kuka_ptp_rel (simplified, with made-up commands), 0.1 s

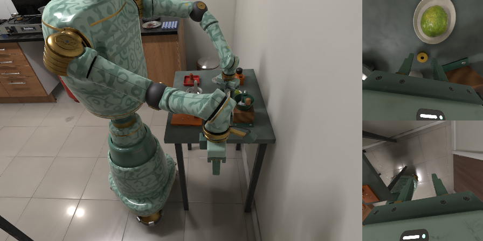R joints 59 -14 39 80 73 152 -113, 541 -342 991, 2 -1 -100, 18 -98 2, 46. L joints 85 32 -124 74 107 -59 125, 501 253 795, -1 0 -100, 91 -42 -1, 46. Torso joints 376. Base. Camera 599 -757 1546, -26 70 -67, 96 28 -8

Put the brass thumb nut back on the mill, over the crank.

L: PTP_REL {A1 -0.79, A2 -0.36, A3 0.16, A4 -0.91, A5 -0.18, A6 0.41, A7 -0.45}
